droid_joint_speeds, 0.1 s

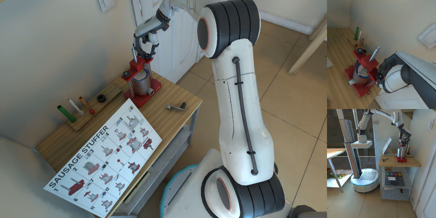R joints 38 43 70 21 70 -99, 683 -313 1006, -5 7 -100, 90 43 -2, 21, tips 21 53 176, 34 95 178, 9 94 177, -14 58 83, -30 58 75. Torso joints 571. Base. Camera 162 152 1614, 36 -37 -86, -77 -63 -5

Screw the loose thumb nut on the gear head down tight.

[0.00, 0.00, 0.00, 0.00, 0.00, 0.00, 0.96, 0.000, 0.000, 0.000, 0.000, 0.000, 0.000, 0.000, 0.000, 0.000, 0.005, 0.002, -0.009, 0.000, 0.000, 0.000, 0.000, 0.000, 0.000, 0.00]
